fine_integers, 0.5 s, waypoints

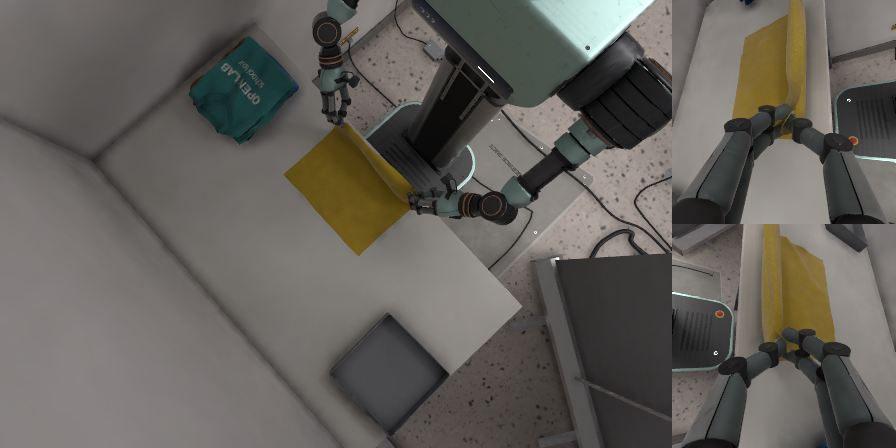R 238 -178 89, 39 63 -67, 86 0 50, 0, tips 0 -3 144, 12 6 147, -12 2 147. L 237 111 90, 39 -63 -67, -87 0 -50, 0, tips 0 6 145, 12 0 147, -12 -1 147. Base. Camera 524 115 1322, -7 -7 -99, -74 67 0
23791,-17838,8903,-17637,-21424,-12193,0,0,-256,14414,1151,601,14706,-1152,186,14695,23725,11062,8970,17672,-21352,12197,0,0,629,14507,1152,-22,14653,-1152,-116,14701,0,0,0

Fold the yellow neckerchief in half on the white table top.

27488,-18062,9805,-18029,-20146,-9911,0,0,2433,12583,1152,-1761,13378,-1152,-2171,13286,27485,11136,9769,17924,-20123,9903,0,0,-2191,12676,1151,2203,13294,-1152,2266,13314,3,0,0
